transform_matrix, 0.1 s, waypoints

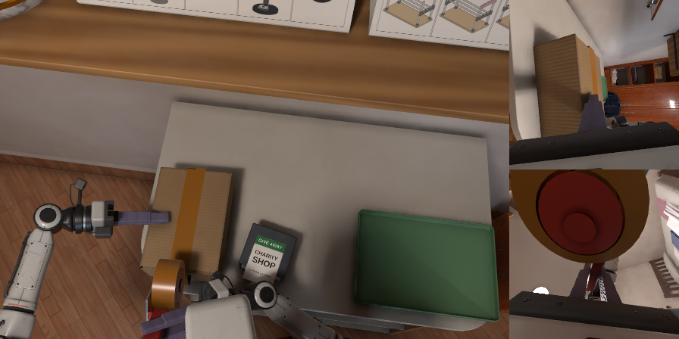R 213 162 271, -17 90 41, -66 20 -72, 22. L 488 126 127, -8 -96 -28, -3 -28 96, 0. Base. Camera 124 -26 1239, 37 -8 -92, -19 -98 1
right matrix: 0.726 -0.665 -0.173 0.213 0.395 0.197 0.897 0.162 -0.562 -0.720 0.406 0.271; gripper: 0.022
left matrix: 0.996 -0.029 -0.082 0.488 -0.087 -0.278 -0.957 0.126 0.005 0.960 -0.279 0.127; gripper: 0.000
base: 0.000 0.000 0.000

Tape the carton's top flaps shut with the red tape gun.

right matrix: 0.746 -0.639 -0.186 0.216 0.388 0.190 0.902 0.161 -0.541 -0.745 0.390 0.254; gripper: 0.000
left matrix: 0.996 -0.024 -0.081 0.488 -0.084 -0.299 -0.951 0.125 -0.002 0.954 -0.300 0.120
